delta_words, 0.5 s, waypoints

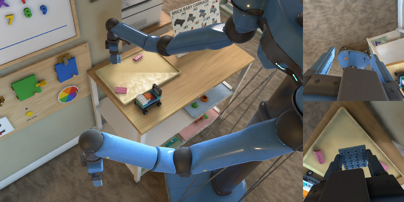R -132 1035 1092, 0 100 0, -9 0 100, 63. L -126 917 363, 0 100 0, -16 0 99, 94. Base. Camera 1155, 7 79 60, 100 -8 0

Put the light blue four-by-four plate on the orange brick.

R up 4 tipaway 0 close 10 L right 1 up 3 tipaway 0 B500500500
